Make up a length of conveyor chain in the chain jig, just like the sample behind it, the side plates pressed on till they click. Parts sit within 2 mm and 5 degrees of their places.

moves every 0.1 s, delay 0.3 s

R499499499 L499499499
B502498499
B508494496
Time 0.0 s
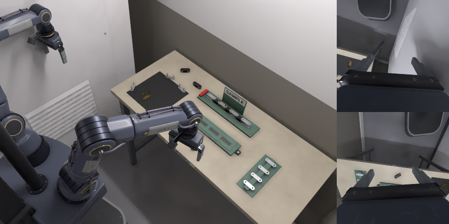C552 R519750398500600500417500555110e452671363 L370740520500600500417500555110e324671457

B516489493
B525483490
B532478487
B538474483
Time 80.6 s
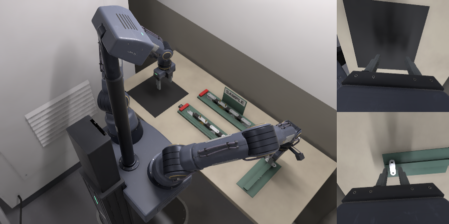C552 R621799416500600500427500432030e573693375 L499791526500600501573499568070e444679508

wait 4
R498499500
hold
hold
hold
R499508500
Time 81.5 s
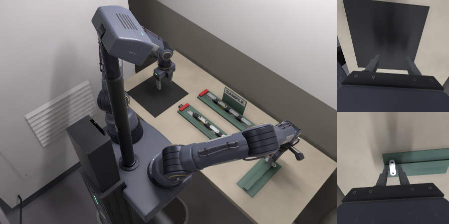C552 R621799416500600500427500432030e573693375 L499791526500600501573499568070e444679508

R499515501
R499513501
R499507500
R499501500500500500500
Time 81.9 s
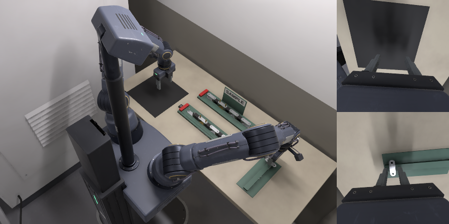C552 R621802417500600500427500432030e575695376 L499791526500600501573499568070e444679508

hold
hold
R499500500500500500470
hold
hold
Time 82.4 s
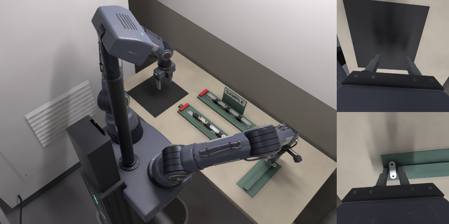C552 R621804417500600500427500432030e576696376 L499791526500600501573499568070e444679508

hold
hold
R499499499
hold
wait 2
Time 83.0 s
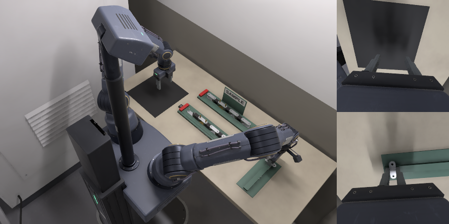C552 R621804417500600500427500432017e576696376 L499791526500600501573500568070e444679508

R495488504
R488478509
R474476520
R462481530
R457487534
R456493534
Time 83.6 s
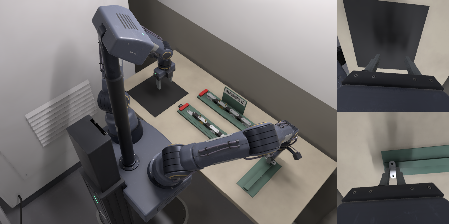C552 R619800419500600500427500432017e573693376 L499791526500600501573500568070e444679508

R454495536
R455495535e496496516
R454494536
R454495535
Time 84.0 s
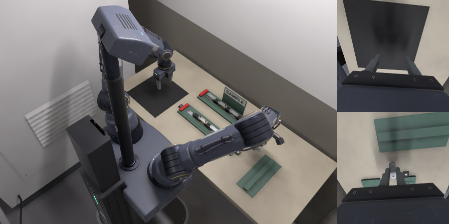C552 R601794433500600500427500432017e567686382 L499791526500600501573500568070e444679508

R454495535
R455495536
R454494536
R454495535
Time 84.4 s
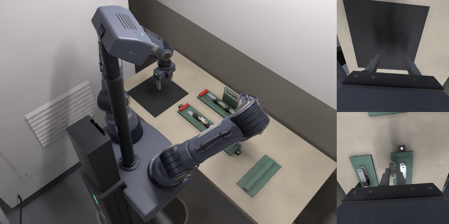C552 R579792451500600500427500432017e564684393 L499791526500600501573500568070e444679508

R454495536
R455495536
R456496535
R457499533
